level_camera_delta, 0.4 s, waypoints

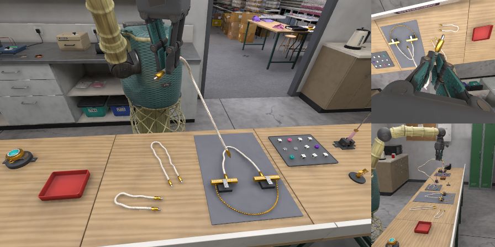R -34 122 371, 2 100 9, -94 -1 35, 7. Base. Camera 625, 2 61 79, 100 -2 0

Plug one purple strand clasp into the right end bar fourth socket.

R500498499500500500493
